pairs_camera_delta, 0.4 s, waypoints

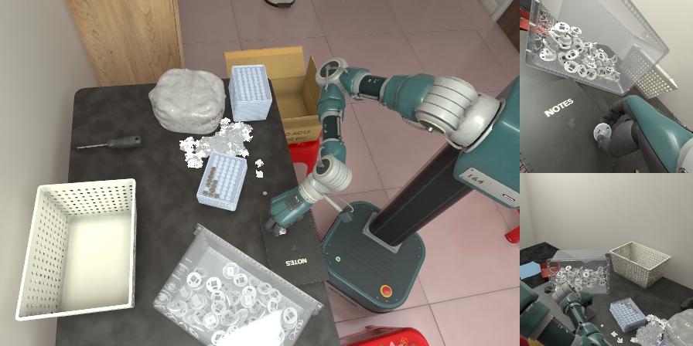R 56 149 977, -19 53 83, -85 33 -40, 16, tips 15 31 124, 24 61 125, 6 62 125, -10 41 61, -21 40 55. Camera 949, 10 -49 -87

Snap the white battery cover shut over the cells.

position x=+0 y=+1 z=+1 grip=+15 thumb thumb_x=+0 thumb_y=-8 thumb_z=+0 index index_x=+0 index_y=+8 index_z=+0 middle middle_x=+0 middle_y=+7 middle_z=+0 ring ring_x=+0 ring_y=+0 ring_z=+2 little little_x=+0 little_y=+0 little_z=+2
